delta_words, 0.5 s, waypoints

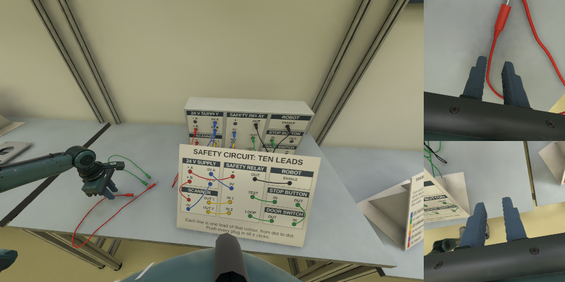R 441 224 186, 4 91 42, 100 -1 -8, 22. L -394 551 333, 5 100 1, 9 1 -100, 22. Base. Head 5 40. Camera 586, 0 64 77, 100 0 0

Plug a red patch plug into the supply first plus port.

R right 0 L right 21 up 58 away 10 tipaway 1 cw 4 tipright 17 open 3 B500500500
